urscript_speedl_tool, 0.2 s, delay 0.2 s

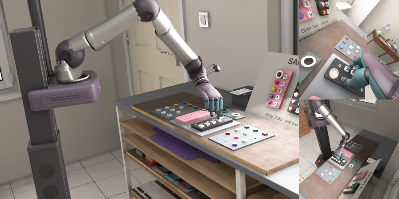R 214 572 1591, 0 100 -1, 47 -1 -88, 13, tips 15 27 125, 15 67 126, 6 43 74, -10 41 66, -21 39 59. Base. Camera 639, -3 29 96, 99 10 0

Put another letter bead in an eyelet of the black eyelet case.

speedl(in_tool([-0.066, -0.201, -0.008, 0.00, 0.00, 0.00]), a=5)
rq_move(221)
set_thumb([0.000, 0.000, 0.000])
set_index([0.000, 0.000, 0.000])
set_middle([0.000, 0.000, 0.000])
set_ring([0.000, 0.000, 0.000])
set_little([0.000, 0.000, 0.000])
set_base([0.000, 0.000, 0.00])
